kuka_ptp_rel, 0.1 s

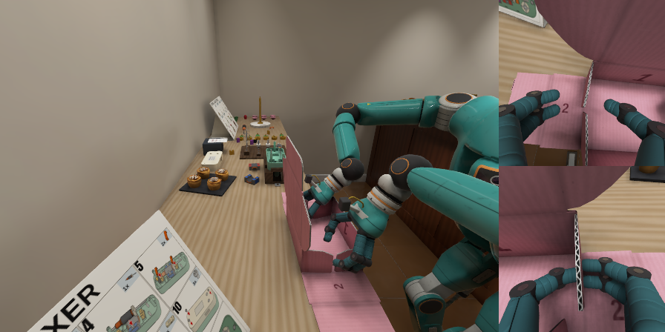R joints 96 53 -92 110 -154 66 9, 598 -109 13, 73 5 -69, 6 -100 -1, 0, tips 0 -8 128, 12 6 130, -12 7 129. L joints 90 59 -67 117 -128 83 -4, 552 134 83, 53 0 -85, 9 -100 5, 59, tips 0 39 138, 12 -38 138, -12 -38 138. Torso joints 420. Base. Camera 724 537 479, 4 -91 -40, -100 -3 -3

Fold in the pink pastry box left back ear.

L: PTP_REL {A1 -1.35, A2 1.67, A3 1.94, A4 3.04, A5 0.45, A6 1.76, A7 6.85}
